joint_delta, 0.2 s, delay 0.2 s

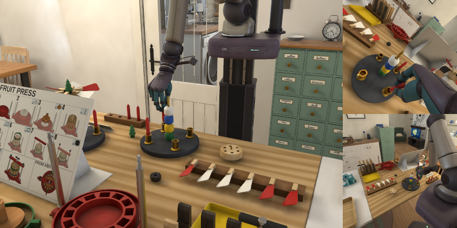R joints 32 53 -16 126 -45 -44 18, 375 -221 120, 1 0 -100, 98 -18 1, 4, tips 15 36 124, 23 53 125, 7 56 126, -10 43 56, -22 42 51. Torso joints 841. Base. Camera 1442 183 537, -88 -31 -36, -32 95 -3

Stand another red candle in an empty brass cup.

R498534501488525481480496t499514495i499496498m499490495r500500500l500500500 B500500500
